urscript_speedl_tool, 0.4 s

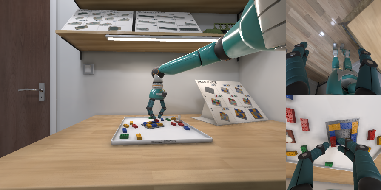R 74 112 521, -4 100 -2, -92 -5 -38, 20, tips 0 -19 146, 12 18 147, -12 18 147. L -377 -58 59, 0 100 0, 70 0 72, 126, tips 0 75 145, 12 -74 147, -12 -74 147. Base. Head -46 0. Camera 161, 0 0 100, 100 0 0

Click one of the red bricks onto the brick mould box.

speedl(in_tool([0.001, -0.007, -0.007, -0.09, -0.02, 0.13]), a=5) # right
rq_move(214) # right
set_thumb([0.000, 0.000, 0.000]) # right
set_index([0.000, 0.000, 0.000]) # right
set_middle([0.000, 0.000, 0.000]) # right
speedl(in_tool([0.000, 0.000, 0.000, 0.00, 0.00, 0.00]), a=5) # left
rq_move(0) # left
set_thumb([0.000, 0.000, 0.000]) # left
set_index([0.000, 0.000, 0.000]) # left
set_middle([0.000, 0.000, 0.000]) # left
set_base([0.000, 0.000, 0.000])
set_head([0.00, 0.00])
